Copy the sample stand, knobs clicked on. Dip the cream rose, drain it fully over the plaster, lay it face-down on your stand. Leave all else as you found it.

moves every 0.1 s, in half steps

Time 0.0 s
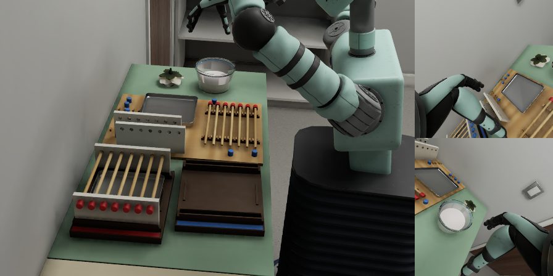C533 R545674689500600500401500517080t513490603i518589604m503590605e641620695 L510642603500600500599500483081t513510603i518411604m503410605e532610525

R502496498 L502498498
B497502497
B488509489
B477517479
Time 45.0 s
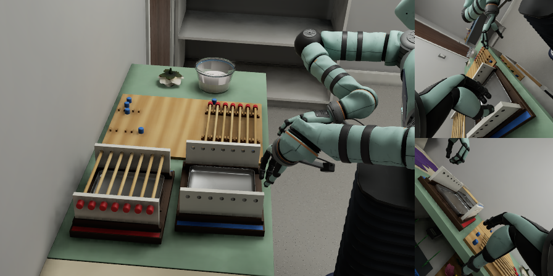C533 R572704564451587493414450486080t513490604i520589604m506589606e587665639 L544686495474596500513504401011t512473604i520449605m505449605e619625440

R500496502t500506501i500497501m500498499 L500496502
R487492506500502498500t500512501i500491501m500492500 L483498507500496500500
R468488514501504496500t500515501i500488501m500488500 L464502513500490498500
R448484526503506493500t500512500i500489500m500488500 L451504519501484496500
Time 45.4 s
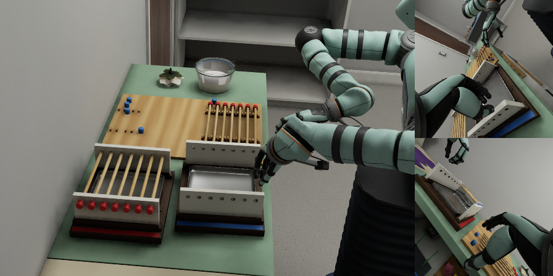C533 R568703565452588494413452487069t513500605i520581606m505583605e588662641 L539686496474597499517504401011t512473604i520449605m505449605e614629439

R436480538503508491500t500511500i500490500m500488500e514456542 L448504526501476494500
R436482552502508489500t500512500i500489500m500488500e519458551 L460504528501468494500
R443488565502508489500t500514500i500489500m500488500e525472560 L478504526501466494500
R451494576502510489500t500513500i500489500m500488500e529482560 L489502526501466492500
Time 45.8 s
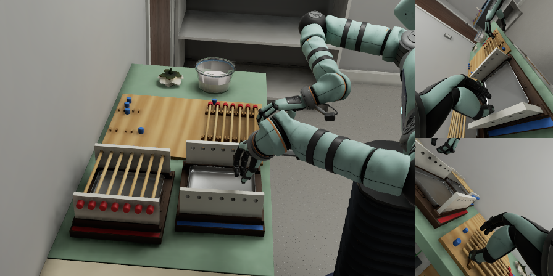C533 R553700576459591499409459492041t513514605i520568606m505568605e592654652 L530688501481598495538503408011t512473604i520449605m505449605e604641438

R458498583502510489500t500510500i500488500m500488500e535484559 L492502526501464492500
R467502585504510489500t500508500i500488500m500488500 L496504523503464491500
R475506586504510489500t501511497i500493498m500494498 L500504520503466491500
R483512588504510489500t500500499i500497500m500498500 L503506518503466491500
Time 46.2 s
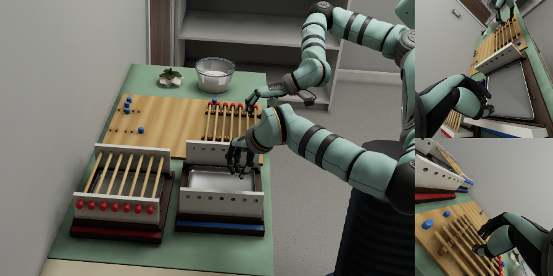C533 R545701595467594504405468498016t513526604i520554605m505555605e600651665 L529690506490599492561500421011t512473604i520449605m505449605e599646439

R496516588504512489500t500504499i500497499m500497499 L503502516501466492500
R512522579502510489500t502519493i499488497m499489496 L505502515501466492500
R524524567502508489500t500498501i500499500m500499500e537498538 L507502515503464493500
R523518549503506493500t500503500i500498500m500498500e527496526 L511504516503464491500
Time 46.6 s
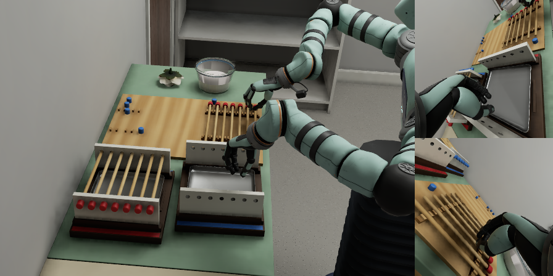C533 R547706613476597508403476504000t514537601i519547603m505548603e609651675 L529691510498600492580497440011t512473604i520449605m505449605e595648441

R518512531501504496500t499489504i501505502m501504503 L513502514501466492500
R511506516 L514504512501466492500
L518504511503466491500
Rt500498500 L522504510502466489500
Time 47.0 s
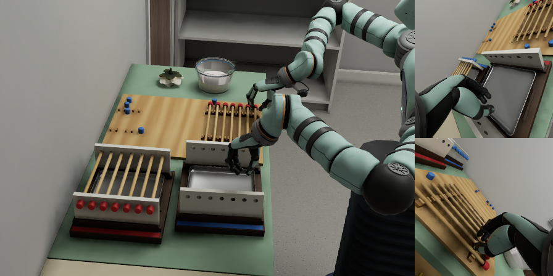C533 R549709617478597509403477506012t513527605i520552605m506552605e612651678 L533693512507600494593491463011t512473604i520449605m505449605e591649443

L524504510500466490500
L526504510501466492500
L526506508503468491500t500498500i500503500m500503500
L521518506501474494500t501498500i499501500m500501500
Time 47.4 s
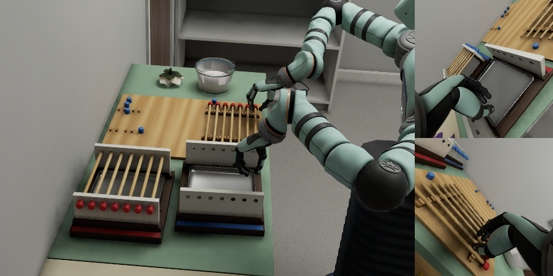C533 R549709617478597509403477506013t513527604i520552605m506552605e612651678 L538694514515599498598485488010t512473604i521449605m505450605e588649445

L515530505501482496500t501491498i499504499m500505498
L511536502t500497500i500502500m500502500
L504534501500498498500t501494498i499504499m500504498
L502518500t500502501i500501501m500500501
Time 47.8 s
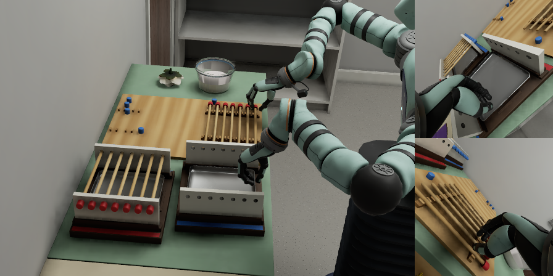C533 R549709617478597509403477506013t513527604i520552605m506552605e612651678 L540702515518598499598482496002t513467604i520453605m505453605e586652446

Lt500497499i500502499m500502499
Lt501490496i499505498m499505498
Lt500501501i500499500m500499501
hold
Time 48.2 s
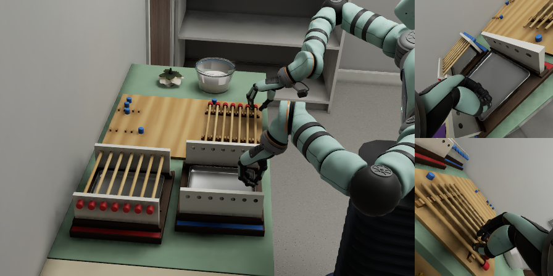C533 R549708617478597509403477506013t513527604i520552605m506552605e612651678 L540703515518598499598482496000t513463602i519455604m505456604e586653446

hold
hold
hold
R502510500
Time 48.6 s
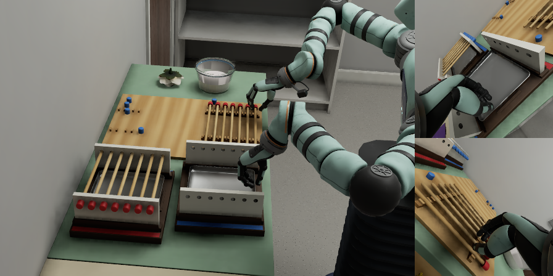C533 R549709617478597509403477506013t513527604i520552605m506552605e612651678 L540703515518598499598482496003t513468605i520453605m505453606e586653446

R500524500
R500528500
R502528500
R502520500
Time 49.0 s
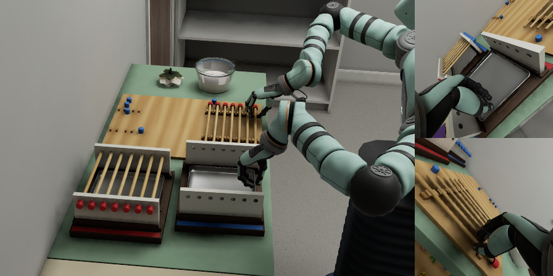C533 R549716617478597509403478506013t513527604i520552605m506552605e611656677 L540703515518598499598482496003t513468605i520453605m505453606e586653446

R502510500
hold
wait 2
Rt500505500i500495500m500494500
hold
